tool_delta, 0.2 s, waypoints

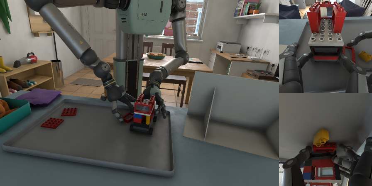R -37 387 672, 52 82 -24, 42 1 91, 76, tips 0 -48 145, 23 103 129, 0 46 147, -23 102 130. L 59 362 673, -21 44 -88, -96 7 26, 58, tips 0 40 145, 23 -77 145, 0 -36 147, -23 -78 145. Base. Camera 410, 2 38 92, 100 -6 0

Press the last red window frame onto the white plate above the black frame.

R500500500500500500493t500505500i500500500m500496500r500500500 L500500500500500500485t500481496i500499499m500529492r500500500 B500500500
